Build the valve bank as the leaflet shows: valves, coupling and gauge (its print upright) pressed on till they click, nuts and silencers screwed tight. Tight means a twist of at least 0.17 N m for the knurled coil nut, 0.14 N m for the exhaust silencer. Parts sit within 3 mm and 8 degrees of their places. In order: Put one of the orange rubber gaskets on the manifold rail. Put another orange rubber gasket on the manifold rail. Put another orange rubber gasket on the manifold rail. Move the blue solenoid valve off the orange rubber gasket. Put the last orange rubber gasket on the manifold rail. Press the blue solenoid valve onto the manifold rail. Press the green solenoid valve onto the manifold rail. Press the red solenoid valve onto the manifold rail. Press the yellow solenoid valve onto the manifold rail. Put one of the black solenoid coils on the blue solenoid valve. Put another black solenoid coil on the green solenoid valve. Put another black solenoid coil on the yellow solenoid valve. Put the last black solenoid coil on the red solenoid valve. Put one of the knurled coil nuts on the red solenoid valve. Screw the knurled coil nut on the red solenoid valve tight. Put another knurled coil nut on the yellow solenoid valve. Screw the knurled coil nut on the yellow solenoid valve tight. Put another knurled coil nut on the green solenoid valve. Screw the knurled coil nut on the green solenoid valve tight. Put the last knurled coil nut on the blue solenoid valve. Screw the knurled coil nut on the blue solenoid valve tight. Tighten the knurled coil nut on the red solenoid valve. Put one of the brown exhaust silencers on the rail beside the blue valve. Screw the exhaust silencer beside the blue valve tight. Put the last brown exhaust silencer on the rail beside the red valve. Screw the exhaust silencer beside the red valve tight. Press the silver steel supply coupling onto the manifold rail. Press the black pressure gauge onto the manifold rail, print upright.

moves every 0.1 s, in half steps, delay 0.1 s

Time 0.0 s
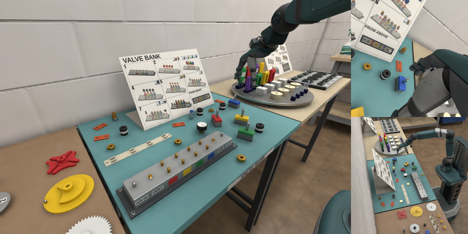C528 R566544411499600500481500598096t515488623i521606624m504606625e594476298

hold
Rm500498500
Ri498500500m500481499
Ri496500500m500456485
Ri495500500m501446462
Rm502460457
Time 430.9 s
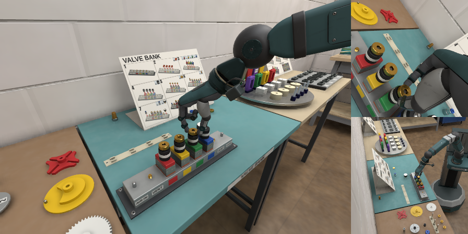C528 R507557343500600500414500551012t512527625i516563626m506545569e608487287

hold
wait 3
Rt500501500i500501500m500499503
Ri500502500m500499504
Rm500499504
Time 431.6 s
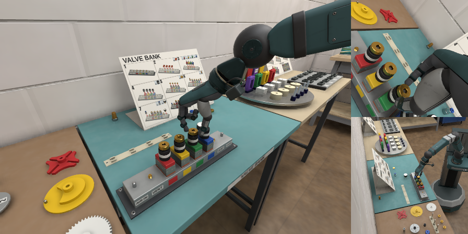C528 R507557343500600500414500551016t515524624i515567626m506544570e608487287

R500502500t500499500i499503500m500500502
R498502500m500500501
Rm500500501
Ri500501500
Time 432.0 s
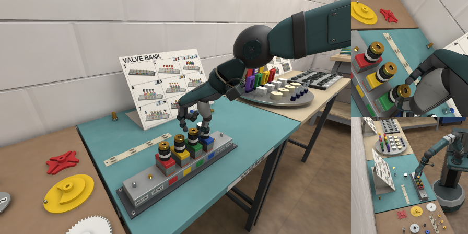C528 R507557343500600500414500551018t515524624i515570626m506544574e608487287

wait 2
Rt500505500i500493500
hold
Rt500505500i500493499
Rt500499500i501493500
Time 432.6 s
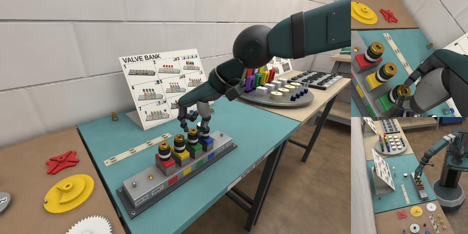C528 R507557343500600500414500551013t515527625i515565626m506544574e608487287

Rt500501500i500498500
Rt501506499i501495499m500500499
Rt501511498i501492497m500500497
Rt501507498i501494498
Rt501505499i501496499m500500497
Rm500500497
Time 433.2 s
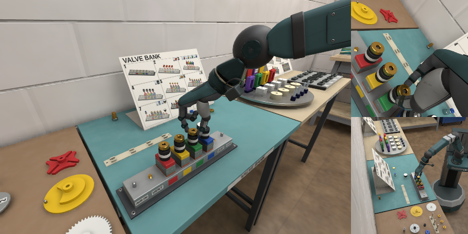C528 R507557343500600500414500551011t515527624i516563626m507544571e608487287

Rm500500497
Rm500500497
hold
hold
hold
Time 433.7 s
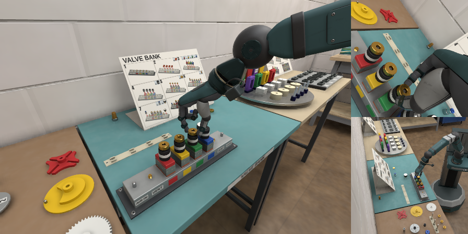C528 R507557343500600500414500551011t515527625i516563626m507544568e608487287

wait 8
Rm500500501
Rt500496500i500504500m500500502
Rt498495500i502505500m500500503
Rt493497500i507503500m500500503
Rt487502500i512498500m500500503
Rt486507500i513493500
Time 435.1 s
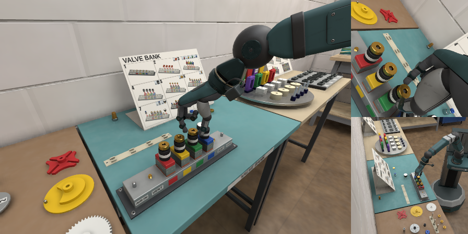C528 R507557343500600500414500551016t508524625i523566626m507544571e608487287

Rt491508500i509492500m500500502
Rt499509500i501491499
Rt506511500i495489498
Rt509512499i492488497m500501501
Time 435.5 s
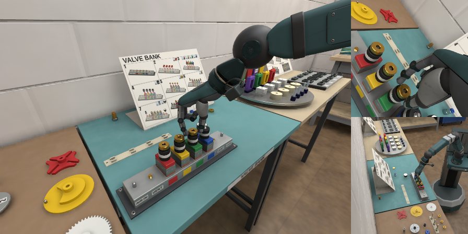C528 R507557343500600500414500551001t501534625i530555625m507544573e608487287

Rt510506500i495493498
Rt510505499i495493497
Rt511505499i495494497m500500501
Rt511506498i494494496
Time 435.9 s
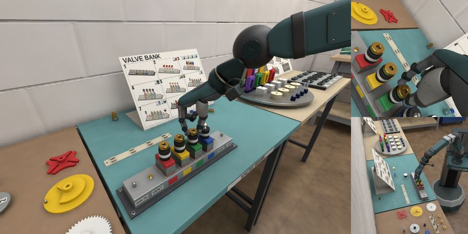C528 R507557343500600500414500551002t502533624i527556626m507545574e608487287

Rt513506498i494494496
Rt515507498i494493497
Rt516507498i494493497
Rt517508498i494492497
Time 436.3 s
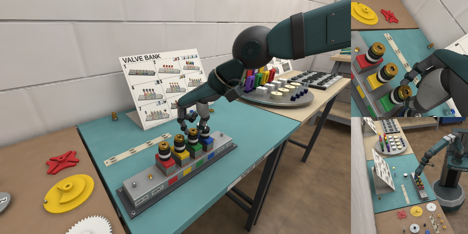C528 R507557343500600500414500551005t505532623i520560626m507544575e608487287

hold
Rt510495501i497504500
Rt510493502i499507501
Rt507492501
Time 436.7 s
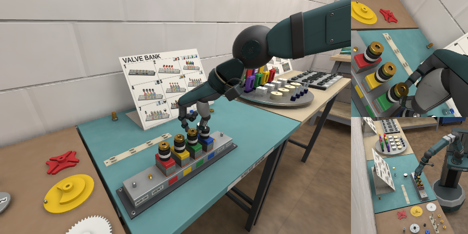C528 R507557343500600500414500551012t514527624i515563626m507544575e608487287

Rt498496500i504504500
Rt489500500i511500500
Rt484505500i514495500
Rt486508500i512493500
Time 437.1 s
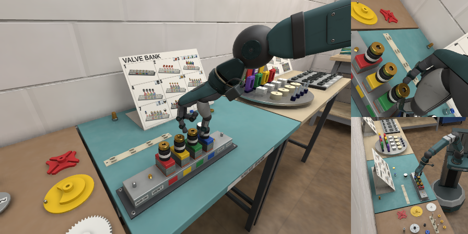C528 R507557343500600500414500551017t508524625i523566626m507544575e608487287

Rt494509500i505492499
Rt504511500i498490498
Rt509512499i493488497
Rt511507500
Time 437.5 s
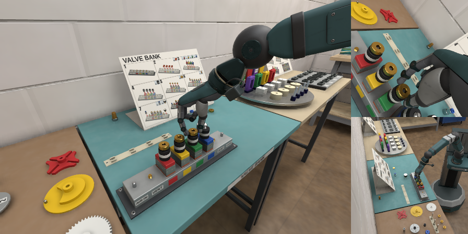C528 R507557343500600500414500551001t501535625i530556625m507544575e608487287

hold
Rt509505499i495493497
Rt510505499
Rt511505499i494493497
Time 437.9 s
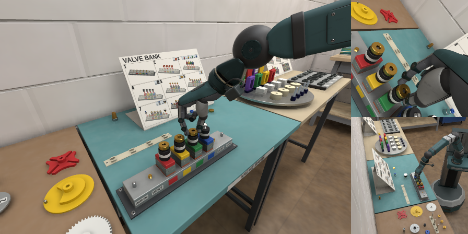C528 R507557343500600500414500551001t502534624i527557626m507544575e608487287

Rt512505499i494493497
Rt513506499i494493497
Rt512506498i495492496
hold
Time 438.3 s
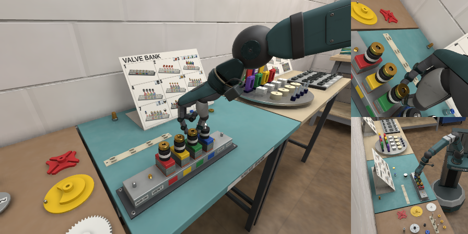C528 R507557343500600500414500551003t506534624i521559626m507544575e608487287

Rt509506498i498491497
Rt507501500i499497499
Rt506493501i500504500
Rt505490502i500508501
Rt505491501
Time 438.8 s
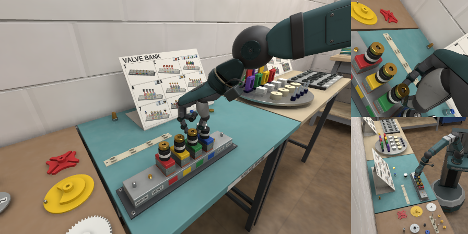C528 R507557343500600500414500551009t508529624i519562625m507544575e608487287

Rt504495500i499504500
Rt503498500i497501500
Rt503499500
Rt500501500i500501500
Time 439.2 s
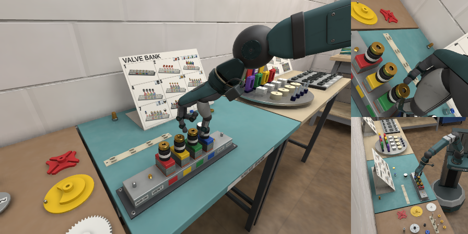C528 R507557343500600500414500551019t513522624i517568626m507544575e608487287

Rt501502500i499502499
Rt501502500i498502499m500499499
Rt502499500i498503500
hold
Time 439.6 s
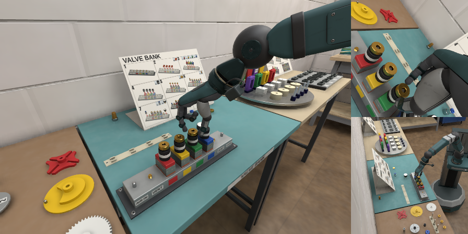C528 R507557343500600500414500551019t515523624i515570625m507544574e608487287

hold
R500500498
R499498494
R498496492500498500500
hold
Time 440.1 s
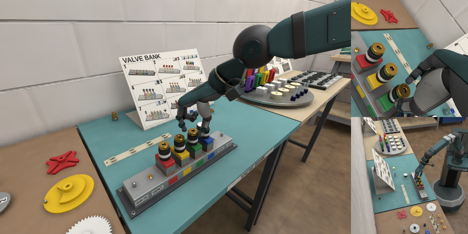C528 R507557342500600500414500551020t515522624i515571626m507544574e608487287

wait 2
Rt500506500i500494500
hold
Ri500494500
Rt499500500i500494500
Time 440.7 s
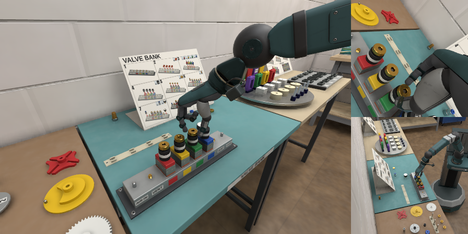C528 R507557342500600500414500551014t515526624i515567626m507543574e608487286

Rt500499500i500494500
hold
Rt501507498i501495498
Rt501514497i502490496m500500497
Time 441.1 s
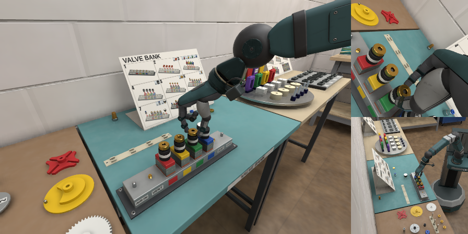C528 R507557342500600500414500551012t515526624i515562626m507543574e608487286

Rt502518495i503485494
Rm500500497
Rt501513497i501488496m500500497
Rt501507498i500493498m500500497
R500500502i500494498m500500497
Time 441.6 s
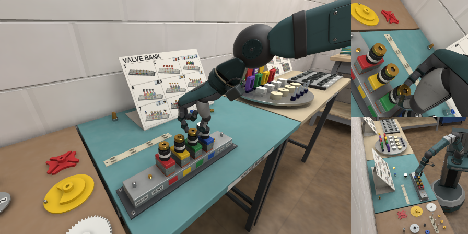C528 R507557342500600500414500551010t515528624i515562625m507544569e608487286

Rm500500497
R501502504500502500500m500500497
R501504506t501508499m500500497
R501506506
R501508504t501510498i501493498m500501498
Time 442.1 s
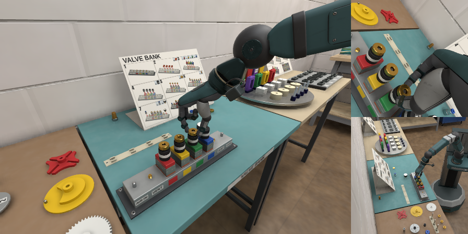C528 R507557343500600500414500551011t515527624i515561625m507544565e608487287

R500510502t501512497i501492498
R500510502t502513497i502490498
R500512502t502514497i502488497
Rt502515496i502486495
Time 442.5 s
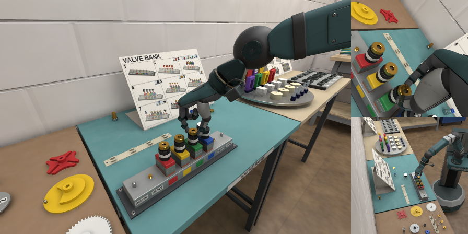C528 R507557343500600500414500551010t515528624i516562625m507545563e608487287

Rt502515496i502484495m500500499
R500506500
R500502502t503515496
R500500502
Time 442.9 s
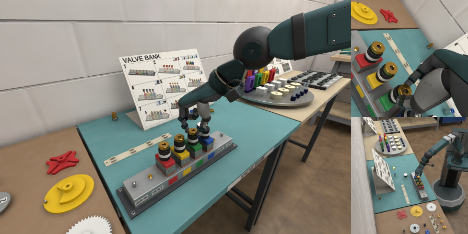C528 R507558343500600500414500551010t515529624i515562626m507545563e608487287

R500500502
R500500500
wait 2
Rt502514496i502486495
Rt501506498i501494498
Rt500499500i500501500
Rt500498500i500503500
Rt500496500i499504500
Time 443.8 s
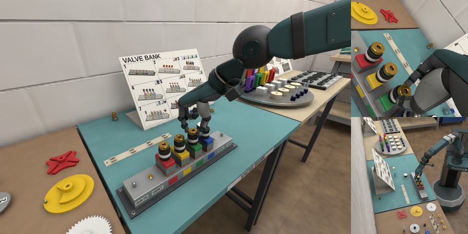C528 R507557343500600500414500551013t514527624i515564626m507545562e608487287

Rt501494500i500508500m500500502
Rm500499507
Rt500499500i500504500m499500507
Rt500501500m499500506
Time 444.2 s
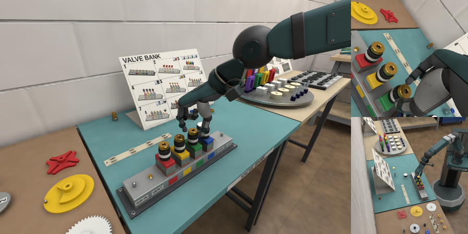C528 R507557343500600500414500551021t515522624i515571626m507544567e608487287

Ri500499500m500500505
Rt500501500m500499504
Rm500500502
Rm500500502
Rm500500501
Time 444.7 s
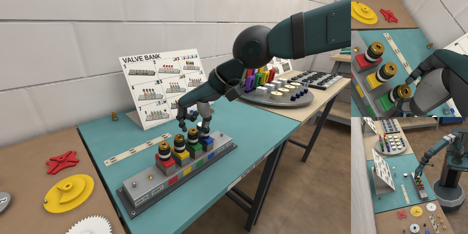C528 R507557343500600500414500551019t515523624i515570626m506543574e608487287

R500498500
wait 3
Rt500504500i500494500
hold
Rt500504500i500493499
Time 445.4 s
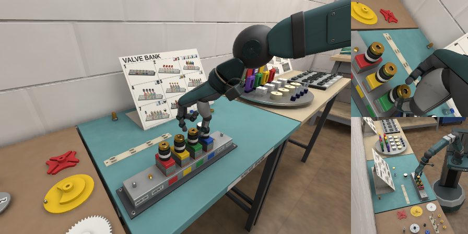C528 R507557343500600500414500551017t515524624i515569626m506543574e608487287

Rt500504500i500493499
Rt500499500
Rt500503499i500497499
Rt501509498i502492498m500500498
Rt501515496i502487495m500500497
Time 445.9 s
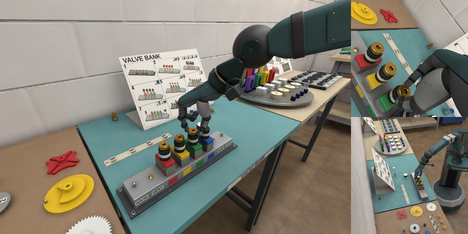C528 R507557343500600500414500551010t515528624i516562625m506544572e608487287

Rt501515496i502486495m500500497
Rt502515496i502485495m500500497
R502498502m500500497
Rm500500497
Rt502515496m500500497
hold
